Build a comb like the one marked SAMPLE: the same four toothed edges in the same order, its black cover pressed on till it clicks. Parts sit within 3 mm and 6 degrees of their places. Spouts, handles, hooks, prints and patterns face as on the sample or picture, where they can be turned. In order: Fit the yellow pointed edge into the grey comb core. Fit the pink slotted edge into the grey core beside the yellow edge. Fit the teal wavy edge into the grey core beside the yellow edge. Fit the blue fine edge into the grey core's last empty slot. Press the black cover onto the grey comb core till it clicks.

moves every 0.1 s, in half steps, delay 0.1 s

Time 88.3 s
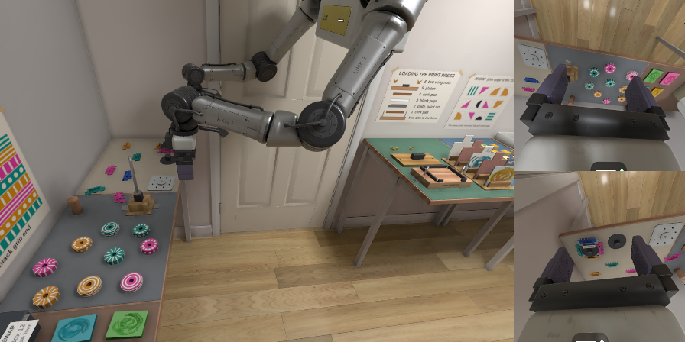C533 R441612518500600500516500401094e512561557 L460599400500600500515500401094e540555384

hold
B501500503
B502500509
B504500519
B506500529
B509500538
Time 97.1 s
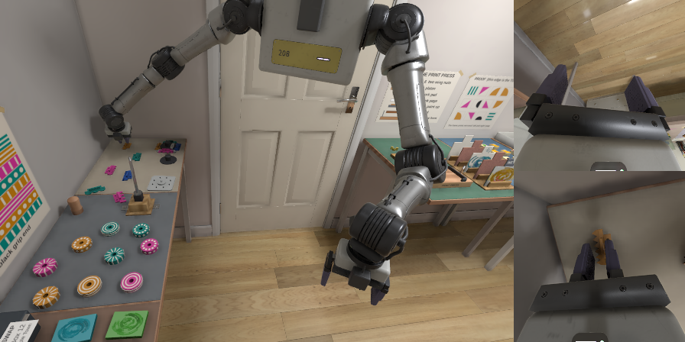C533 R352651526491587549598500518020e415558524 L561624331500600500593500464094e614580392

R504522500
R500514498
hold
R500502500
R500502502502500500486
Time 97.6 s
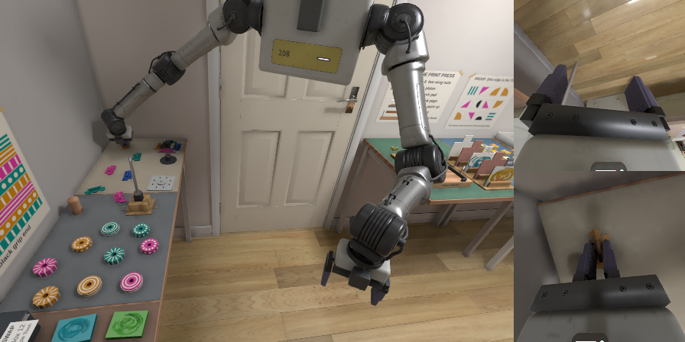C533 R353655526491587549598500517014e417562520 L561624331500600500593500464094e614580392

hold
R500502500500500500500
hold
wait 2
R500490500
R502476500
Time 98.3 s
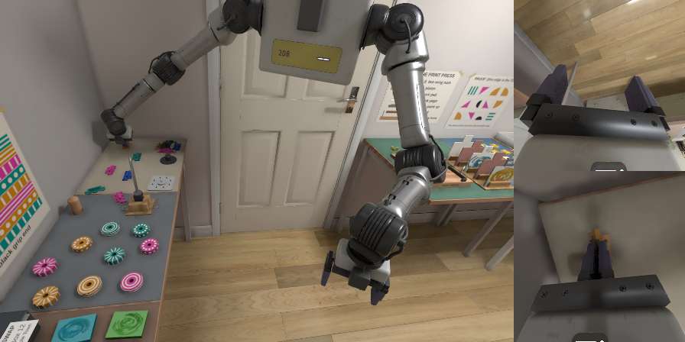C533 R353655527491587549599500517004e417562520 L561624331500600500593500464094e614580393

R504462497500508500500
R515458490500518500500
R536468470500540500500
R558482455500564498500
R574494441500582498500
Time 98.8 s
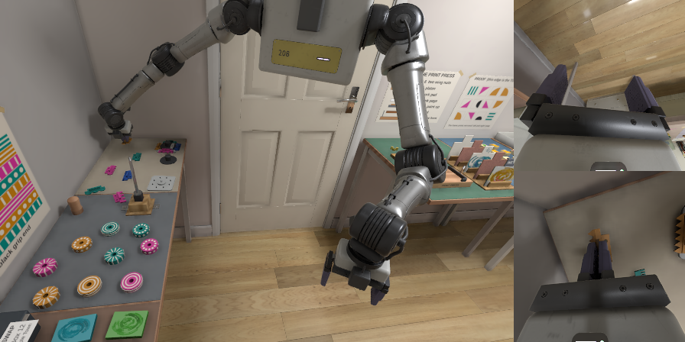C533 R358646522501587550600501496004e415555527 L560625331500600500593500464094e614580392

R581498434500592500500
R583500430500596500500
R584502426498596498500
R584502424498596498500
R582502426500596498500
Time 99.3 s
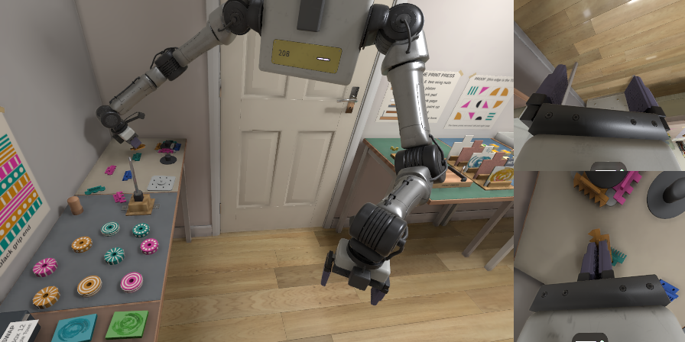C533 R380646505538587532564501423004e420562528 L561624331500600500593500464094e614580392

R580502425500596498500
R578502423498596500500
R576502423498598500500
R574500425498598500500
R572500424498596498500
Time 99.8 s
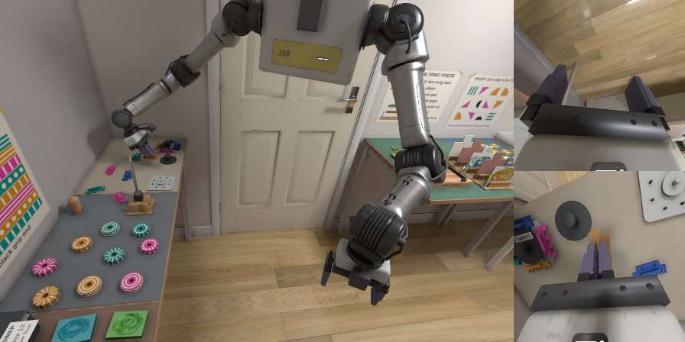C533 R398646487549587496490501400004e431569536 L561624331500600500593500464094e614580392

R572502424498596498500
R570502424500596500500
R568502428500594500500
R561502433498588500500
R554506442498578500500
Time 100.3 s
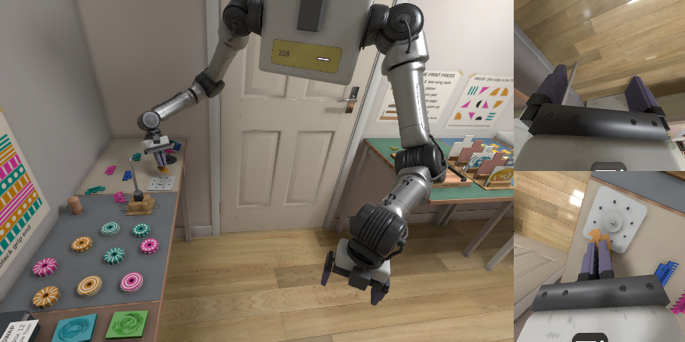C533 R419646466525587457413500451004e463584543 L561624331500600500593500464094e614580392

R540512457500560500500
R526516471500540500500
R512514487500520500500
R504510497500508500500
R500506500
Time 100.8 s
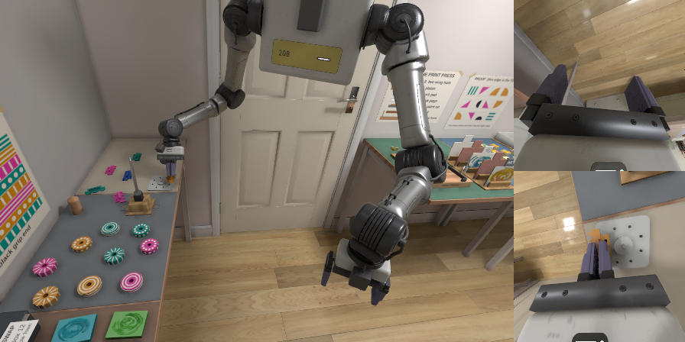C533 R427649457506586450401500488004e478590539 L561624331500600500593500464094e614580393

hold
hold
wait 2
R502504500500502500500
R502510502500504500500
R502514502
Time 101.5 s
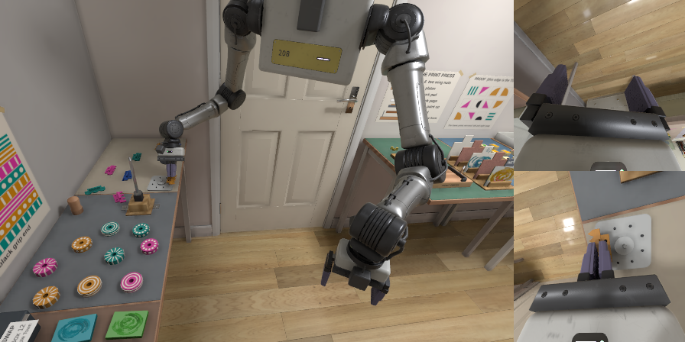C533 R427650457505587450401500490004e479590539 L561624331500600500593500464094e614580392

R500512500500502500500
R500510500
R500510500
R500508500
R500506500
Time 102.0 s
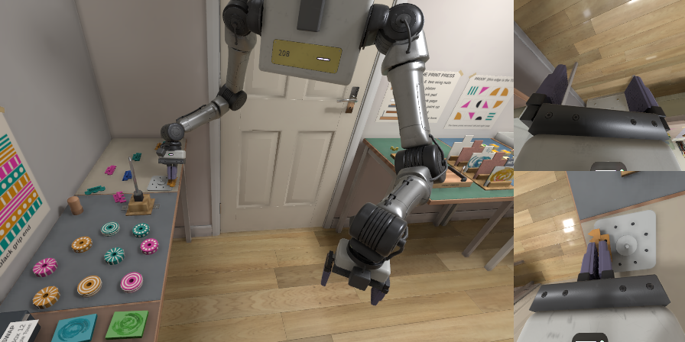C533 R427653458504586450400500492004e480591537 L561624331500600500593500464094e614580392

hold
hold
hold
R500500500500500500510
R500500500500500500509
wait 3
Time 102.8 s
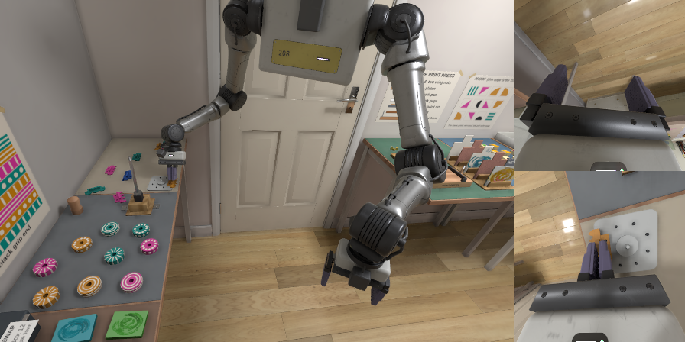C533 R427654458504586450400500491008e480591537 L561624331500600500593500464094e614580392

hold
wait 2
R500490500500500500507
R498478500
R485468494504498500500
R462468485508492501500
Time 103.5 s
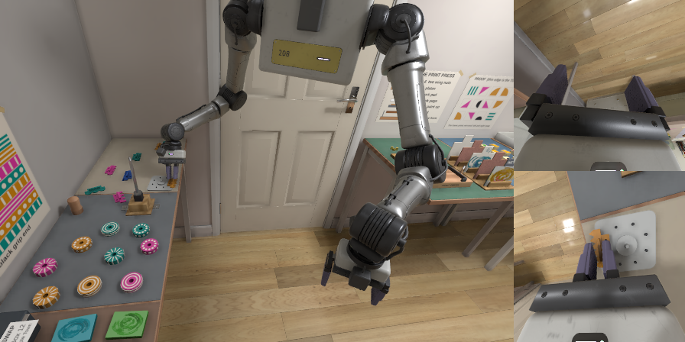C533 R427651458504587450400500491018e479590538 L561624331500600500593500464094e614580392

R418476465514482502500
R381492451522474503500
R363498436530468506500
R371500433533464508500
R395500438535464512500
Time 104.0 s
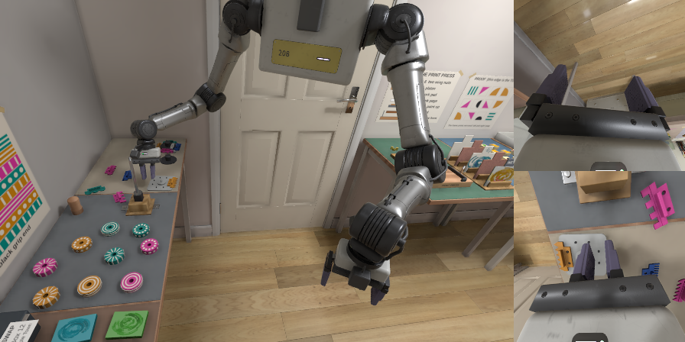C533 R405648447510593466404500474020e453590524 L560624331500600500593500464094e614580393

R422500446532464514500
R451502454529466514500
R475504461525472513500
R491510473517480512500
R500516484509486507500
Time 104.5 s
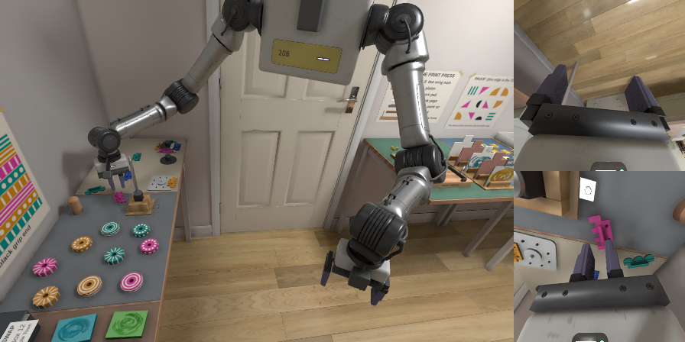C533 R386648433504600495416501445020e433583498 L560624331500600500593500464094e614580393

R503518492
R500512496502498502500
hold
R502502500
hold
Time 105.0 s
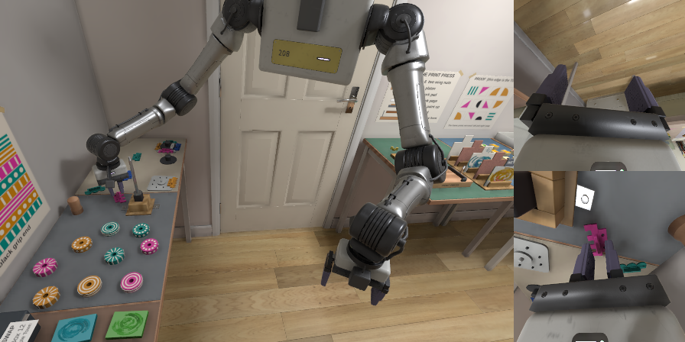C533 R386651431500600500420500440020e432583494 L561624331500600500593500464094e614580392

hold
hold
R500508504500502500500
R501514506
R503522506500502500500
R503526504500502500494
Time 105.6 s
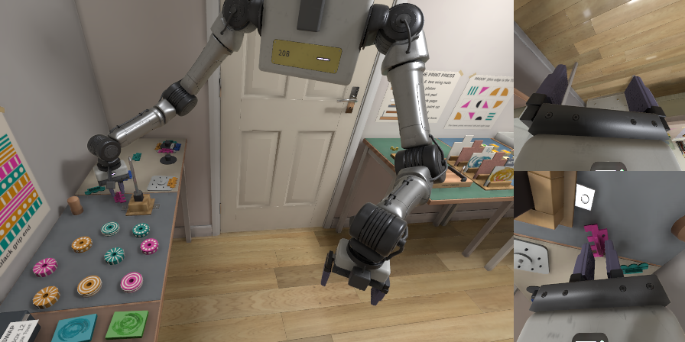C533 R386653431500600500420500441020e433584494 L561624331500600500593500464094e614580392

R502522502
R500514500
R498506500
hold
hold
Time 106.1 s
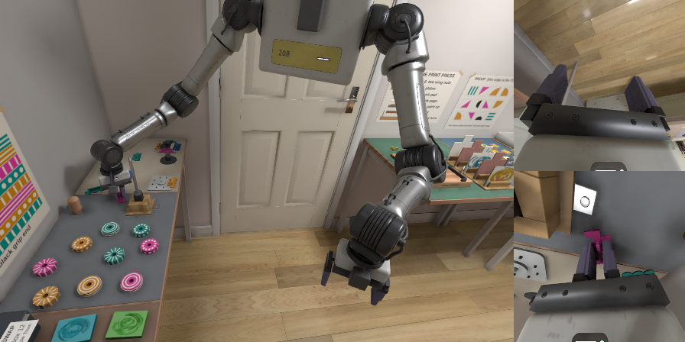C533 R386658432500600500419500441014e434584492 L561624331500600500593500464094e614580392

R500500500500500500486
hold
hold
hold
hold
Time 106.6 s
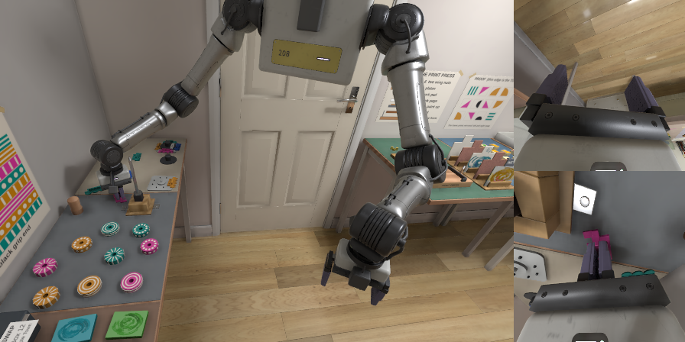C533 R386658432500600500419500441004e434584492 L561624331500600500593500464094e614580392

hold
R500488500
R500476502
R494464513500494500500
R490458533500486500500
R483468570500472500500
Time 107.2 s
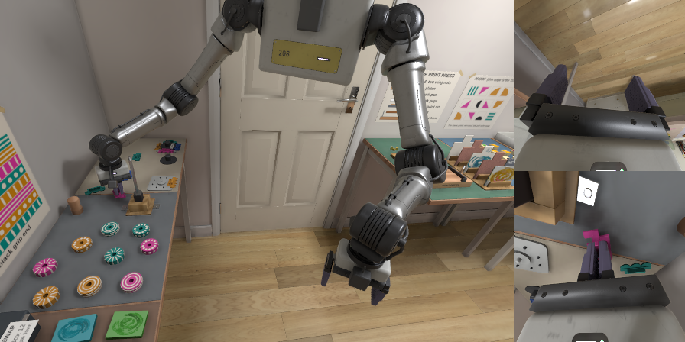C533 R386652434500600500421500439004e433584496 L561624331500600500593500464094e614580393

R481484602500456498500e478466598
R498494615500442498500 L500500502
R522498610500434500500
R557502588500432500500
R587502565500434500500
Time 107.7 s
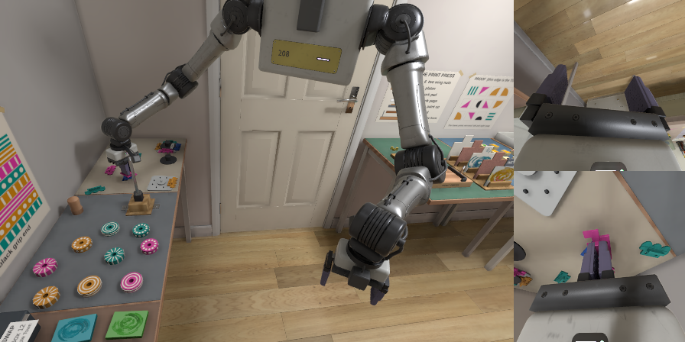C533 R386648460500600500458500409004e429575521 L560624331500600500593500464094e614580392

R606504540500440500500
R614506520500446498500
R600514505500458498500
R573518497500472500500
R539516497500486500500
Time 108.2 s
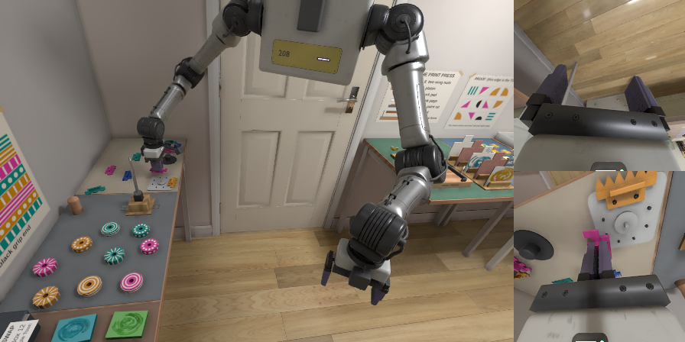C533 R412650468500600500505500400004e433569538 L561624331500600500593500464094e614580392

R516510498
hold
R500502500
hold
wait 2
R498504500
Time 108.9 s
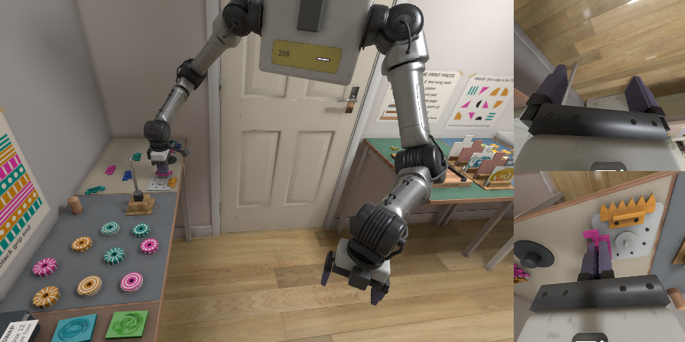C533 R416652467500600500509500400004e435571539 L560624331500600500593500464094e614580392

R498510500
R498512500
R500512500
R500512500
R500510500
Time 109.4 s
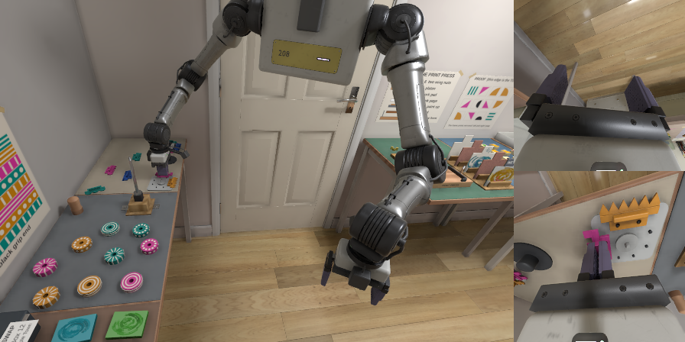C533 R416655467500600500509500400004e436572538 L560624331500600500593500464094e614580392

R500508500
R500506500
hold
hold
R500502500500500500510
R500502500500500500509
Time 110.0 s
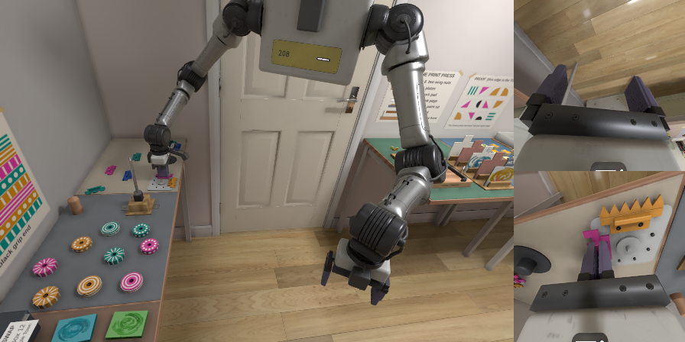C533 R416656467500600500509500400004e436573537 L560624331500600500593500464094e614580392

hold
hold
hold
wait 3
R500488500500500500507
R498476500
